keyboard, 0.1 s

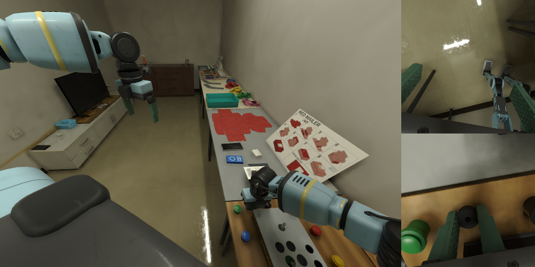R 231 632 296, 0 100 0, 99 0 10, 23. L -211 234 433, 0 100 0, 89 0 -45, 110. Base. Camera 647, 0 59 81, 100 0 0

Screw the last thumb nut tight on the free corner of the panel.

R> r10 q3 x5
